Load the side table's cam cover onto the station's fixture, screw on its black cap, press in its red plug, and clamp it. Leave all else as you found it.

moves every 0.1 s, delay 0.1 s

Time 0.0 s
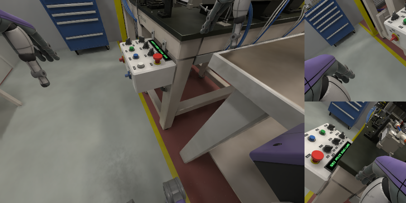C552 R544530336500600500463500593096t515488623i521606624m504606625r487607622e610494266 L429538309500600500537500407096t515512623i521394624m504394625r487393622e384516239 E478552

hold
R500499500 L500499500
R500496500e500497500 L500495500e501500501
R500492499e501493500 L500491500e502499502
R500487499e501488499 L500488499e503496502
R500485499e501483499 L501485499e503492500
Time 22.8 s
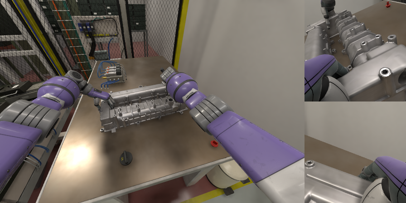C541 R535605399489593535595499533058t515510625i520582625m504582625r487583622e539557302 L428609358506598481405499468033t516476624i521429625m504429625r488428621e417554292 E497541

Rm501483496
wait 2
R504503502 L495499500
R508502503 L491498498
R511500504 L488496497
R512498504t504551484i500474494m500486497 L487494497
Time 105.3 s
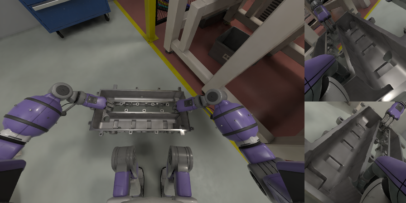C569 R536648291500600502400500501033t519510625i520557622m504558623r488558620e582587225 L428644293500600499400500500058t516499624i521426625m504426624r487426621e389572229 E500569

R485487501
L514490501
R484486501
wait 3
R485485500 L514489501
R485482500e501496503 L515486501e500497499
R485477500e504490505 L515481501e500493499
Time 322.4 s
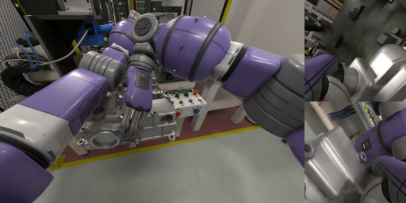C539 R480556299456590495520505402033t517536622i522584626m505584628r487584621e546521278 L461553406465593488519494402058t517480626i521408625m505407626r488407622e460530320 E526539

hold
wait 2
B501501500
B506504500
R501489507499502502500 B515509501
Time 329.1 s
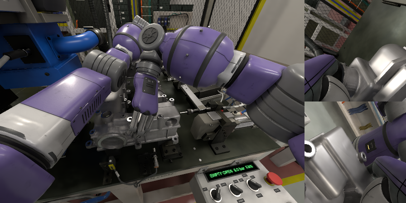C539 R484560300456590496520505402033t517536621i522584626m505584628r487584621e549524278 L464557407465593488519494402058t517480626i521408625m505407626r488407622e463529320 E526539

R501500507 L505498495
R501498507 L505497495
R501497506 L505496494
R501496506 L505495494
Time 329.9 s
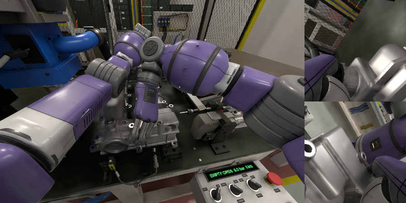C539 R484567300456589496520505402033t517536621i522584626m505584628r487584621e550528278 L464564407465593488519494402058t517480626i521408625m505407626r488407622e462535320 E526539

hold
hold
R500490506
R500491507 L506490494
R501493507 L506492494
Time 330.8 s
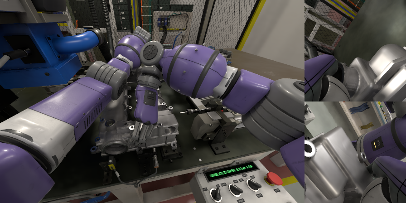C539 R484569300456589496520505402033t517536621i522584626m505584628r487584621e550530278 L464566407465593488519494402058t517480626i521408625m505407626r488407622e462537320 E526539

R501495507 L505495494
R501496507 L505495494
R500498506 L505496494
R500498506 L505496493
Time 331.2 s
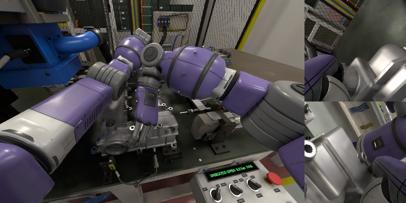C539 R484570300455589495519504402033t517536621i521584626m504584628r487584621e550531278 L464567408465593488519494402058t517480626i521408625m505408626r488407622e462537320 E526539

hold
hold
hold
R500499503500501501500 L503498497501500500500
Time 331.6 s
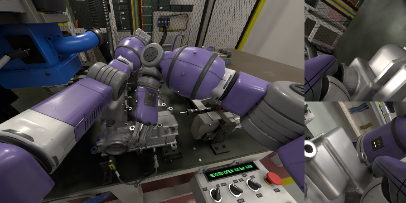C539 R484570300456589495519504402032t516536621i521584626m504584628r487584621e550531278 L464567408465593488519494402058t517480626i521408625m505407626r488407622e462537320 E526539

R501499501500501500500t502523489i499469494m500480495r501495500e498495501 L501500500500500500500t501477495i499529498m500519497r500505500
R501499501t501509497i500490499m500493499r500499500e500493500 L500501500t500492499i500510501m500507500r500502500
R500499502500500500500t500501500i500502500m500502500r500502500e498497500 Lt500499500i500499500m500499500r500499500
R500499502t500501499i500503500m500503500r500503500 Lt500500499i500498500m500498500r500498500
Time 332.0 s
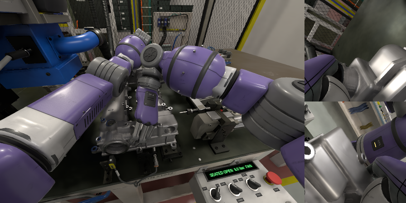C539 R484570301456590495519504402034t516534622i521583626m504583628r487583621e550529279 L464568409465593487519494402059t516482626i521408625m505408626r487408622e463534320 E526539

Rt500500499i500503500m500503500r500503500 Lt500501500i500498500m500498500r500497500
Rt500499500i500502500m500502500r500503500 Lt500502500i500498500m500498500r500497500
Rt500493501i500506500m500505499r500505500 Lt500505499i500496500m500494500r500494500
Rt500477502i500514499m500508498r500510500 Lt500513499i500494501m500489500r500492500
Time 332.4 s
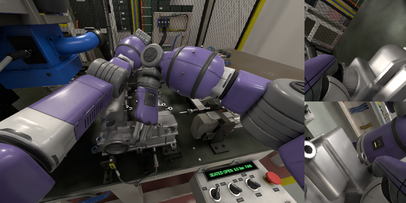C539 R484570301456590495519504402040t516532622i521588626m504587628r487587621e550530279 L464568408465593487519494402065t516484626i521403625m505404626r487404622e463535320 E526539

Rt499474502i500518497r500510500 Lt499521498i500489498r500492500
Rt499480501i500515496m500502499r500506500 Lt499519499r500494500
Rm500498500r501500500 Lt499511499m500499499
Ri500502500m500496500r501497500 Li500501500
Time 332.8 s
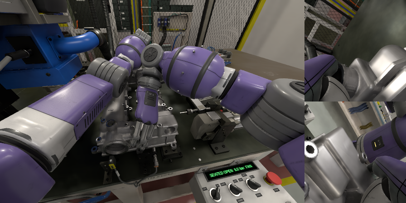C539 R484570301456590495519504402079t515507624i521607623m504593626r487597621e550530279 L464568408465593487520494402096t515506625i521390623m504394626r487394622e463535320 E526539

Rt500498500i500496502r500496500 Li500502501
Ri500493503r500496500 Li500503501
Ri500493502r500496500 Li500504501
Ri500494502 Lm500501500r500502500
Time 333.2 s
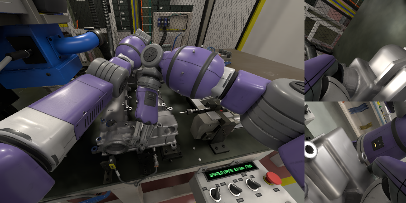C539 R484570301456590495519504402078t515504624i521605625m504590626r487592621e549530279 L464568408465593487520494402096t515507624i521391623m504394625r487393622e463535320 E526539

Ri500496501 Li500503501m500502500r500503500
Li500503501m500504500r500504500
Li500504501m500504500r500504500
Li499506502m500503500
Li499506502
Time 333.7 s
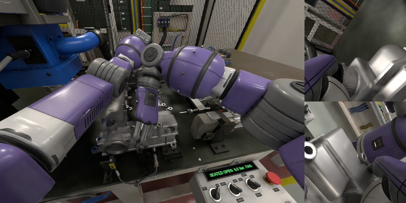C539 R484570301456590495519504402076t515504624i521600626m504590626r488590621e550530279 L464568408465593487520494402095t515507624i521396624m505398625r487399622e463535320 E526539

Li499507502
Ri501500500 Li500507502
Li500507502
Li500507502
Ri499500500 Li500507502
Li500508502
hold
Li500508502
Li500508502
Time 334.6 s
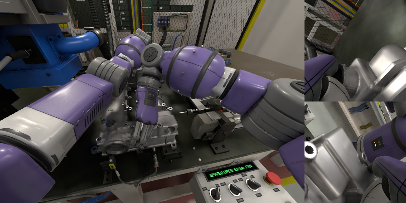C539 R484570301456590495519504402077t515504624i521602625m504590626r488590621e550530278 L464568408465593487520494402092t515507624i521400626m505399625r487399622e463534320 E526539

hold
Li500509502
hold
Ri501499500
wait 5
Ri500500501
hold
hold
hold
hold
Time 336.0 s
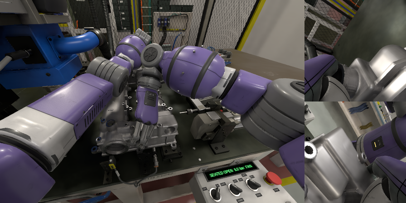C539 R484570301456590495519504402077t515504624i521603625m504590626r488590621e550530278 L464568408465593487520494402092t515507624i521401626m505399625r487399622e463534320 E526539

Ri499498501
hold
hold
Ri500497501
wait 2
R500499499500500500500 L500500499
R500495496501500500500e504492499 L500495502503501500500
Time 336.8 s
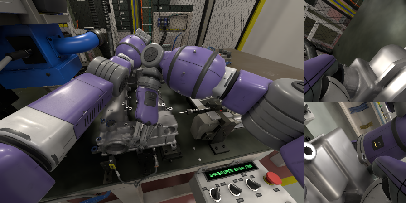C539 R484570301456590495519504402077t515504624i521602625m504590626r488590621e550530278 L464568408465593487520493402092t515507624i521401626m505399625r487399622e463534320 E526539

R501490492502500501500e507484499 L501488505506502500500
R502484491503500501500e510482497 L502478506507502501500
R503480492504500501500i500499499e511484496 L503473504507501501500i499500500
R503478495504500501500e509484496 L504471502505500501500i500489498
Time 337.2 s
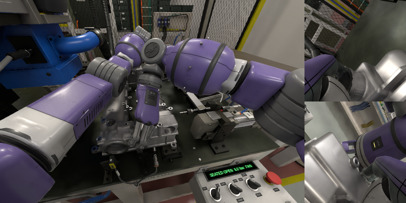C539 R485566299455589498518507402076t515504624i521600626m504590626r488590621e553525278 L465563410465593492518499402088t515507624i521408628m505399625r487399622e463534321 E526539

R503477497503500500500i500498499e507481496 L504471500504500501500i500487497
R502478498503500500500i500498500e503478495 L504473499503500501500i501490497
R502481499503500501500i500496500e504481495 L504477499503500501500
R502486499502500501500i500496500e504489496 L503483499502500501500i500499500
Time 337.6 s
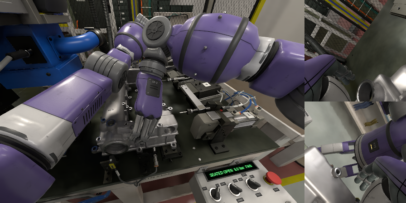C539 R486557298455589504518513403075t515504624i521597625m504590626r488590621e556517276 L466551411463593498518505402094t515507624i521397625m505399625r487399622e464530320 E526539

R502489499502500501500i500496500e504493497 L503486499502500501500i500499500
R501494500501500500500i500496500 L502493499i500501500
Li500503500
Li500502500
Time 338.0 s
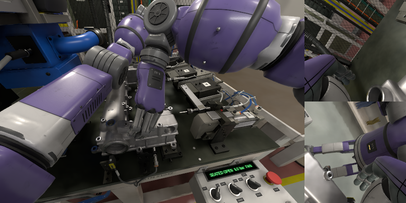C539 R487552297454588506518516403072t515504624i521592625m504590626r488590621e558513275 L467545410462593501518508402093t515507624i521398625m505399625r487399622e465527320 E526539

hold
hold
B499498501
B497494503
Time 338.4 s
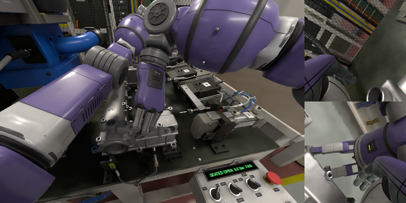C539 R487552297454589506518516403071t515504624i521590625m504590626r488590621e557513275 L467545410462593500518508402090t515507624i521404627m505399625r487399622e465527320 E526539

R500500499 B495489506
B494484508
B492480511
B490476513
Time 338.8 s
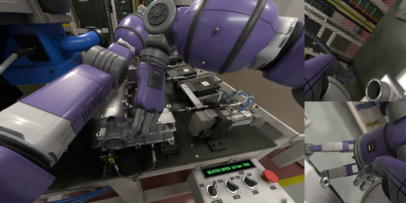C539 R486552297454589506518516403071t515504624i521590625m504590626r488590621e557513275 L467545410462593500518508402090t515507624i521404627m505399625r487399622e464527321 E526539

B489472514
B488469516
L501499500 B487467518
B485465519
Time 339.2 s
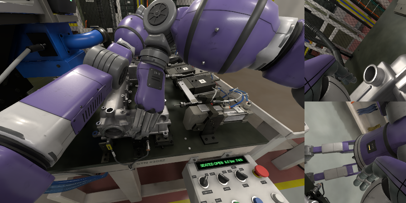C539 R486552297454589506518516403071t515504624i521590625m504590626r488590621e556513276 L467545410462593500518508402090t515507624i521404627m505399625r487399622e464527322 E526539

B485463519
B485462520
B485461520
B484461520
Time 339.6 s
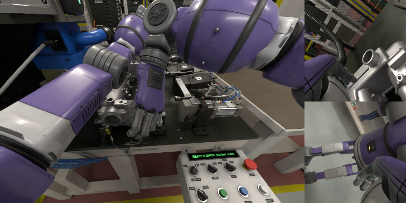C539 R486552297454589506518516403071t515504624i521590625m504590626r488590621e556513276 L467545410462593500518508402090t515507624i521404627m505399625r487399622e464527322 E526539

B484461520
B485463520
B486463520
B486466518
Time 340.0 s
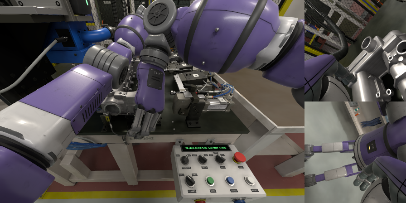C539 R486552297454589506518516403071t515504624i521590625m504590626r488590621e557513276 L467545410462593500518508402090t515507624i521404627m505399625r487399622e464527322 E526539

B487468516
B488472515
B490475513
B492480511
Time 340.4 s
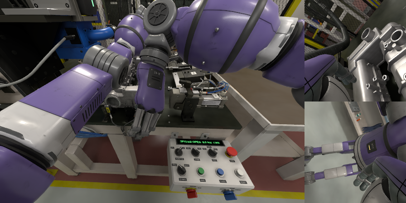C539 R486552297454588506518516403071t515504624i521590625m504590626r488590621e557513276 L467545410462593500518508402090t515507624i521404627m505399625r487399622e464527322 E526539

B494484509
B495488507
B497492504
hold
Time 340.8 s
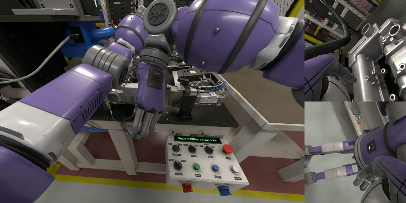C539 R486552297454589506518516403071t515504624i521590625m504590626r488590621e557513275 L467545410462593500518508402090t515507624i521404627m505399625r487399622e465527321 E526539

B500498500
B502496499
B503493498
B505490498
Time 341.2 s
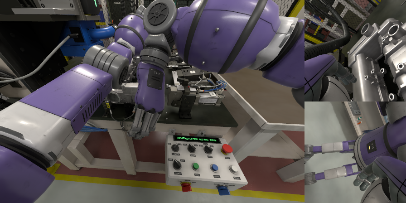C539 R487552297454589506518516403071t515504624i521590625m504590626r488590621e557513275 L467545410462593500518508402090t515507624i521404627m505399625r487399622e465527320 E526539

B506487497
B508483497
B509481496
B510479495
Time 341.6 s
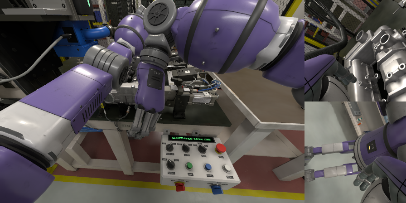C539 R487552297454589506518516403071t515504624i521590625m504590626r488590621e556513275 L467545410462593500518508402090t515507624i521404627m505399625r487399622e464527320 E526539

B511476494
B512473494
B513472494
B514470493
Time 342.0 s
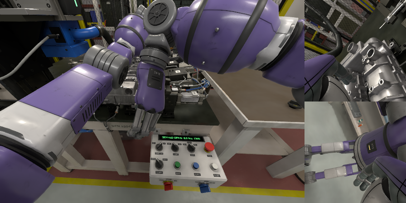C539 R486552297454589506518516403071t515504624i521590625m504590626r488590621e556513275 L467545410462593500518508402090t515507624i521404627m505399625r487399622e463527320 E526539

B516467493
B516466493
B517464492
B517463491
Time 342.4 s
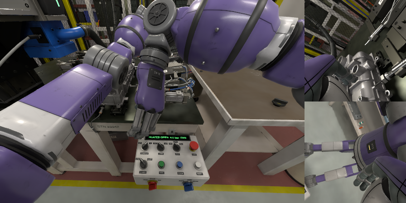C539 R486552297454589506518516403071t515504624i521590625m504590626r488590621e555513275 L467545410462593500518508402090t515507624i521404627m505399625r487399622e462527320 E526539

B518462491
B519460491
B519459491
B519459491
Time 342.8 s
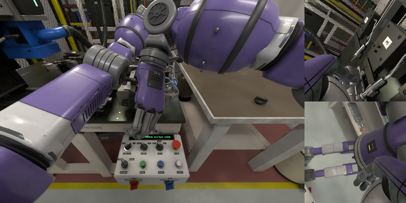C539 R486552297454589506518516403071t515504624i521590625m504590626r488590621e555513275 L467545410462593500518508402090t515507624i521404627m505399625r487399622e462527320 E526539

B519459491
B519459491
B519459491
B520460491
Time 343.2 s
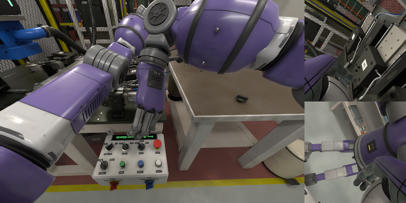C539 R486552297454589506518516403071t515504624i521590625m504590626r488590621e555513275 L467545410462593500518508402090t515507624i521404627m505399625r487399622e462527320 E526539

B519460491
B519460491
B518461492
B518462492
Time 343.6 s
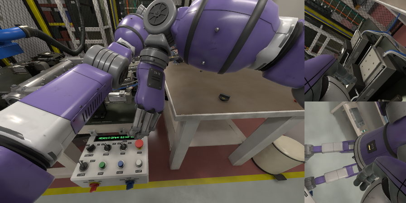C539 R486552297454589506518516403071t515504624i521590625m504590626r488590621e555513275 L467545410462593500518508402090t515507624i521404627m505399625r487399622e462527320 E526539

B517464492
B516467492
B515468493
B514470493
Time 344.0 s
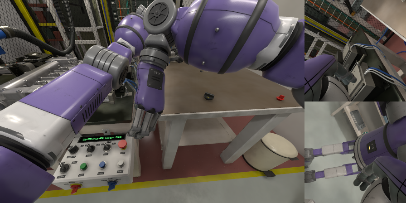C539 R486552297454588506518516403071t515504624i521590625m504590626r488590621e555513275 L467545410462593500518508402090t515507624i521404627m505399625r487399622e463527320 E526539

B513471494
B512474494
B511477495
B510479495
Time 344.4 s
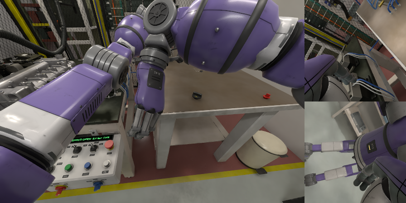C539 R486552297454588506518516403071t515504624i521590625m504590626r488590621e556513275 L467545410462593500518508402090t515507624i521404627m505399625r487399622e463527320 E526539

B509482496
B508484496
B506487497
B505490498
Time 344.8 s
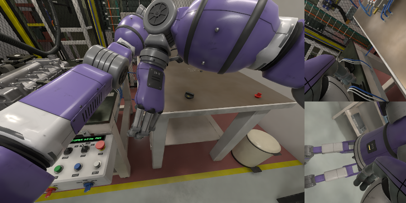C539 R486552297454588506518516403071t515504624i521590625m504590626r488590621e556513275 L467545410462593500518508402090t515507624i521404627m505399625r487399622e464527320 E526539

B503493499
B502496499
hold
hold
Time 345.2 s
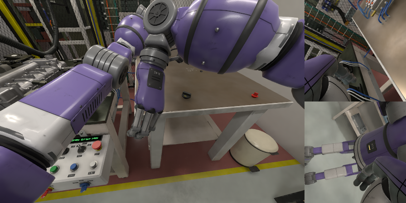C539 R486552297454588506518516403071t515504624i521590625m504590626r488590621e557513275 L467545410462593500518508402090t515507624i521404627m505399625r487399622e465527320 E526539

hold
R500499500e500503501 L500498500
R500494499e499516505 L500493500
R500487499e495523505 L500485500e502483497
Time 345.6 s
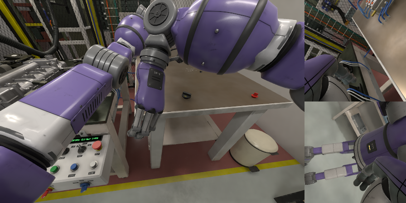C539 R487552297454589506518516403071t515504624i521590625m504590626r488590621e557514275 L467545411462593500518508402090t515507624i521404627m505399625r487399622e465527320 E526539

R500480500501500500500e490521505 L500478499501500500500e503477496
R500475500e488510503 L500472499e504466493
R499478500e489499500 L500475500e504462492
R499483500e491495499 L500482499e504466493
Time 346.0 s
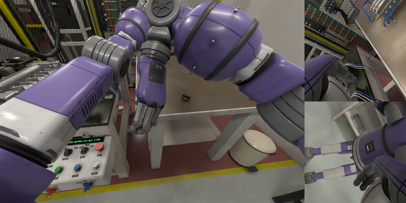C539 R487549299454588507518517403071t515504624i521590625m504590626r488590621e555527278 L468541412462593501518509402090t515507624i521404627m505399625r487399622e467523320 E526539

R500485500500500499500e493493498 L499484499501500499500e502472493
R500482500e493488496 L499472498502500499500e500469492
R499480499e495483495 L498460496503500498500e498466492
R499481499501500500500e496481495 L498457495504500498500e497468492
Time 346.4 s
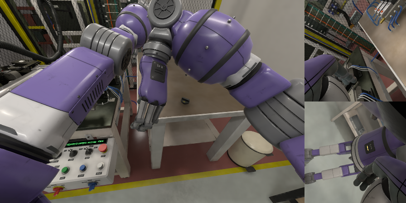C539 R488550301454589507518517403071t515504624i521590625m504590626r488590621e553532280 L469539413463593503519510402090t515507624i521404627m505399625r487399622e469517319 E526539

R500482499e497479494 L497453493504500498500e496468491
R500480500e497475492 L496447492505500498500e495465490
R500478500e496471491 L495437490506500497500e494460487
R500481499e496473491 L495441488506500497500e493463487
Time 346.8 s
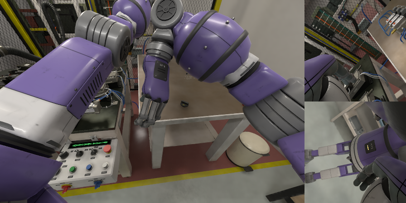C539 R490551305454589508518518403071t515504624i521590625m504590626r488590621e553532281 L469527415466594510519517403090t515507624i521404627m505399625r487399622e469512319 E526539

R500481500e495472489 L494437486507500497500e492462485
R500481500e493469487 L491433483507500497500e491459482
R500484501499500500500e492469486 L491436482507500496500e491454477
R501492501e492478488 L494457486505500497500e494463479
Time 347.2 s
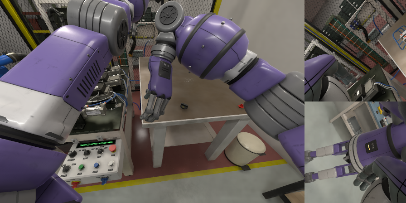C539 R493553311454589507518517403071t515504624i521590625m504590626r488590621e554530283 L469509415471594519520526405090t515507624i521404627m505399625r487399622e469506319 E526539

R501500501499500501500e496491494 L497482494e497482489
R501503502499500501500 L500499500
hold
hold
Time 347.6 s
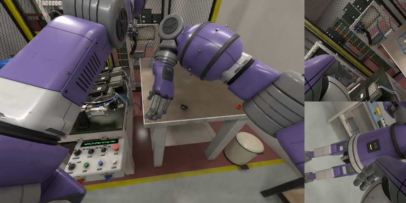C539 R495557315453588505518515403071t515504624i521590625m504590626r488590621e554529283 L470507416473594521521528406090t515507624i521404627m505399625r487399622e469500317 E526539

R499498498
hold
R501500500500501499500
R504501502500504499500
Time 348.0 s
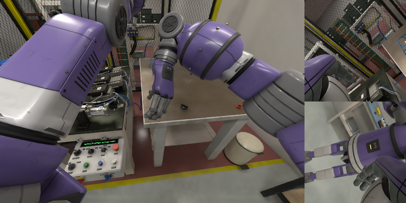C539 R495556315454588506518516403071t515504624i521590625m504590626r488590621e554529284 L470506416473594522521528406090t515507624i521404627m505399625r487399622e469499317 E526539

R507502502500507498500
R510504502500510497500e509509498
R514506504500514497500e512514497 Le499500500
R518508505499518496500e516518495
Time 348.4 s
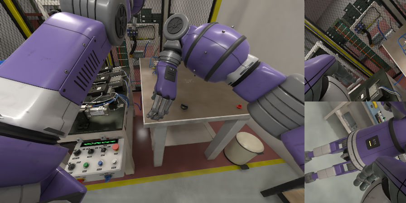C539 R498558316458590511507515401071t515504624i521590625m504590626r488590621e557530283 L470506416473594522521528406090t515507624i521404627m505399625r487399622e469499317 E526539

R522509505498522495500e520519493 Le499502501
R526510505498526495500e523521491
R530512505498531495500e526524488 Le499502501
R534514504497534494500e527527485
